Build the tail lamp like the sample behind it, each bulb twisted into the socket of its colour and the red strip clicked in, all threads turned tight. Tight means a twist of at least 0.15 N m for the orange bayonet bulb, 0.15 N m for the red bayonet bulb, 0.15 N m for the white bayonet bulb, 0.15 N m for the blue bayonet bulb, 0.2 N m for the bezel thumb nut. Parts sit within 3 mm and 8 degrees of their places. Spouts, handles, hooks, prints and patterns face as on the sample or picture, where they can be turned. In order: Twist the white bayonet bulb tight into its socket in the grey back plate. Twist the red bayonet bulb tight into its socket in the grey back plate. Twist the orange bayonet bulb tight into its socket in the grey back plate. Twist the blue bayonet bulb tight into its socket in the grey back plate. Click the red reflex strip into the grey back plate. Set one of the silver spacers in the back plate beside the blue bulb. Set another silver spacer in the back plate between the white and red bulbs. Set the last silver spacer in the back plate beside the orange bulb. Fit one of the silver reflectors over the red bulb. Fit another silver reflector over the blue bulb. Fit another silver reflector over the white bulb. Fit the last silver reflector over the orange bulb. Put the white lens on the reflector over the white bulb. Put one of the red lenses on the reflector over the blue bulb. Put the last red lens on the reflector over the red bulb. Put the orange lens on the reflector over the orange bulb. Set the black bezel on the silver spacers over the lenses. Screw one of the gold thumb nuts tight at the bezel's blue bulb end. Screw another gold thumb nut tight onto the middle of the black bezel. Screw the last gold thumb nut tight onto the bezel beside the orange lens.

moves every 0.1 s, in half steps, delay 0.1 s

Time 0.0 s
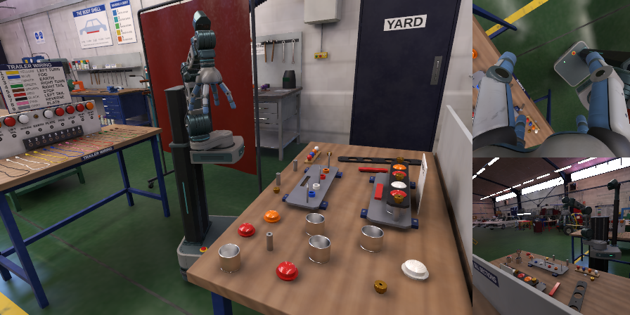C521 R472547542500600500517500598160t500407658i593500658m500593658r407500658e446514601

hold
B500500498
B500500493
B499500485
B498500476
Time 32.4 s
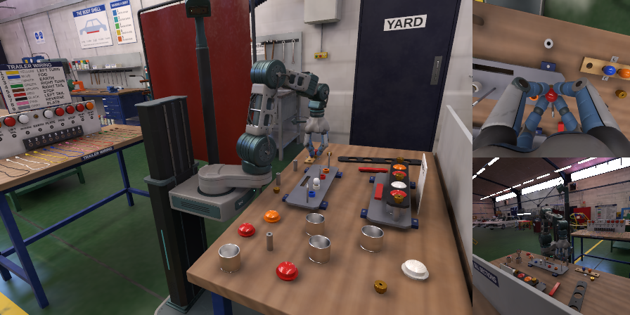C521 R584604535501600501589499545017t500482656i518500657m500519656r482500656e528516497

R499490402498480501500
R498492409500480500500
R497496418500480500500
R498506439498478501500
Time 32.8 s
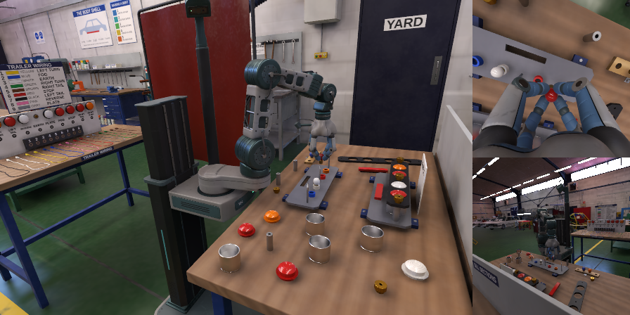C521 R583602515501600501581499559017t500482656i518500657m500519656r482500656e522514485

R501510464498480501500
R500510487498488501500
hold
hold
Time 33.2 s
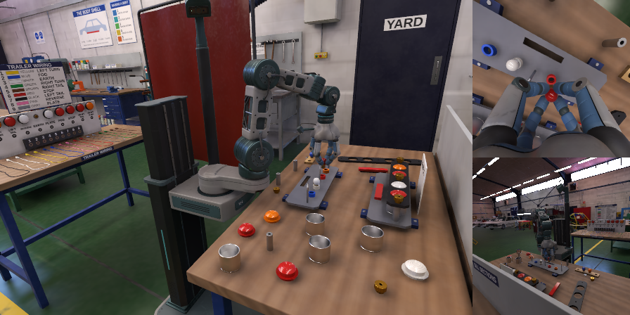C521 R583604508500600500574500568017t500482656i518500657m500519656r482500656e521514481

hold
hold
hold
R498508501
R496518502
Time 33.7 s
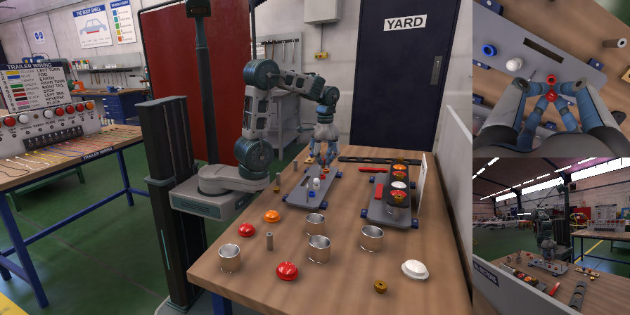C521 R583604508500600500574500568017t500482656i518500657m500519656r482500656e521514481

R497524499
R500526500
R499528498
R500528500
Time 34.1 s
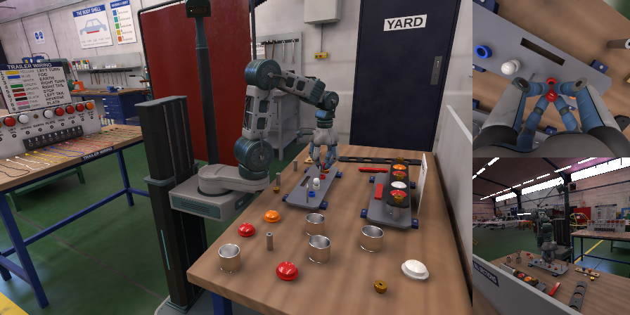C521 R583609508500600500574500567017t500482656i518500657m500519656r482500656e522515482

R500526500
R500524500
R500516500
R500510500
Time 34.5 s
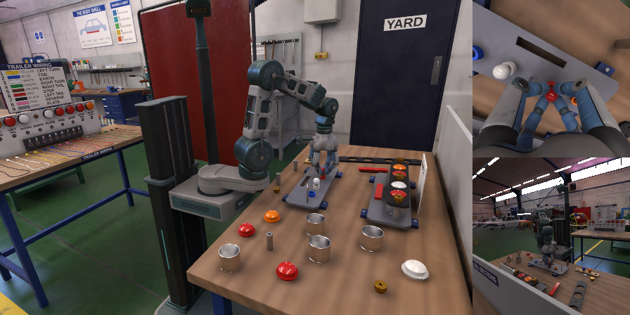C521 R583615508500600500574500568017t500482656i518500657m500519656r482500656e525515483

hold
hold
R500504500500534500500t500518490i470500480m500470481r529500481
R500504500500570500500t500520489i467500478m500468479r532500479
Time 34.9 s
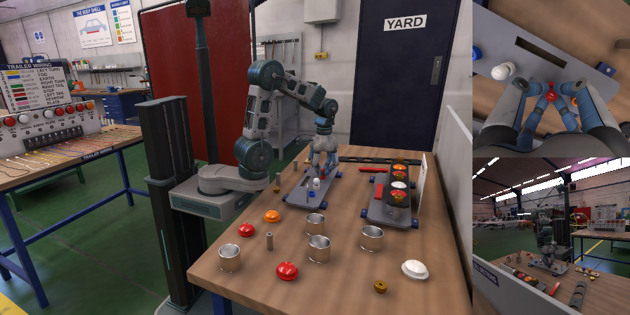C521 R583615508500600500575500566017t500482656i518500657m500518656r482500656e525515483

R500502500501586502500t500520488m500468478r532500478
R500502500501586502500i467500477
R500502500498586501500e503500503
R500502500498580501500t500515492i474500484m500475485r525500485
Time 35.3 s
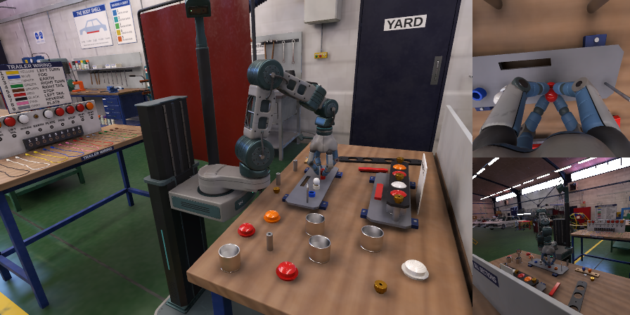C521 R583615508500600500599500511017t500482656i518500656m500518656r482500656e524515484

R500502500500552500500t500505498i491500496m500491496r509500496
Rt500499500i501500500m500501500r499500500
Rt500497500i503500500m500503500r497500500
R500502500501500502500t500496500i504500500m500504500r496500500
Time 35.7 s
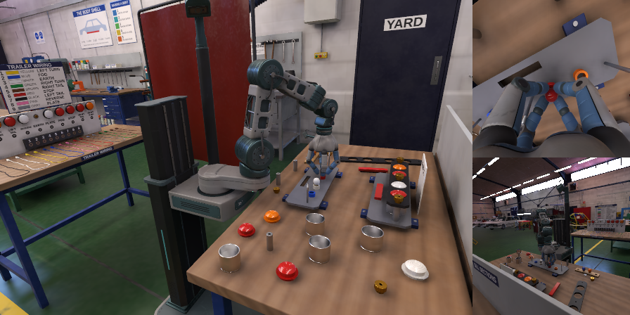C521 R583615508501600500598499480020t500481656i520500657m500520656r480500657e524515484

hold
hold
Rt500498500i502500500m500502500r498500500
R500500500500494500500t500498501i502500501m500502501r498500501
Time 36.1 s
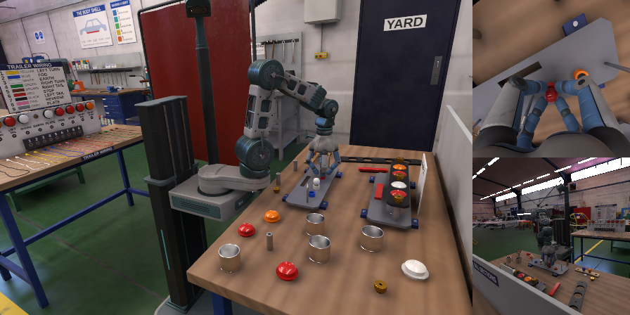C521 R583616508500600500598500480027t500477656i523500657m500523656r477500657e525515484

R500498500500464500500t500498501i502500501m500502501r498500501
R500498500500432500500t500498501r498500501
R500498500500418500500i501500500
R500498500500416500500i501500500
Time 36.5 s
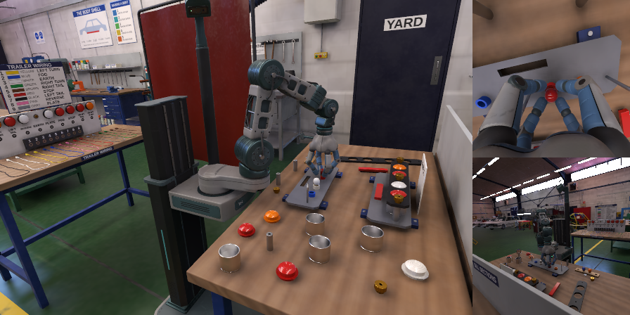C521 R583616508500600500599500512031t500475657i525500658m500525657r475500657e525515484

R500498500500414500500m500501500
R500500500500420500500
R500500500500450500500
R500500500500480500500
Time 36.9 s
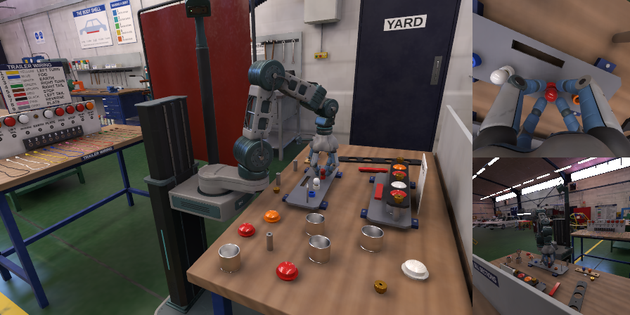C521 R583615508500600500576500565032t500474657i525500658m500526657r475500658e525515483

hold
Rt500506500i495500500m500495500r505500500
Rt500510500m500490500
Rt500505500i495500500r505500500
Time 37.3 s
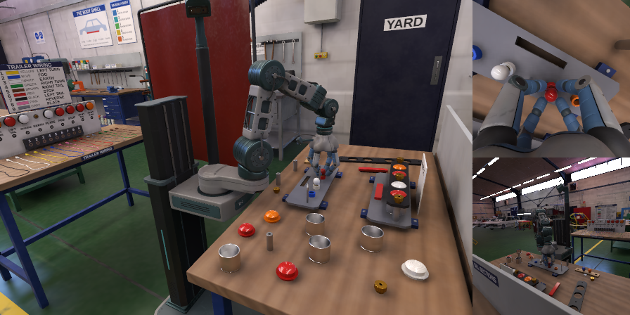C521 R583615508500600500573500568028t500477658i524500658m500524657r477500658e525515482

Rt500503500i494500500m500495500r505500500
Rt500500499i495500500m500501500r506500500
R500500500t500507497i493500496m500491496r508500496
Rt500516492i480500488m500477487r521500488
Rt500524486i468500478m500465477r532500477
